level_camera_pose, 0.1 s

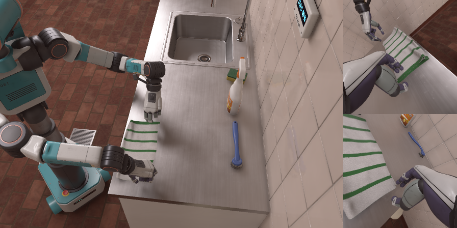R -112 1010 495, -5 99 -13, 91 10 39, 36, tips 15 22 122, 24 73 124, 6 74 123, -9 31 78, -18 32 70. L -97 1009 807, 1 99 10, 12 -10 99, 36, tips 15 -22 121, 24 -73 123, 6 -74 123, -8 -31 79, -18 -32 70. Camera 1052, 0 78 63, 100 0 0
R472753374495599487591510539036t500500500i500500500m500500500r500500500l500500500 L476752452501599510512490599036t500500500i500500500m500500500r500500500l500500500

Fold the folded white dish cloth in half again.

R469748378496599488587509548037i500500499r500500499 L476748447501600509512491599038t500501500i500499500r499500499
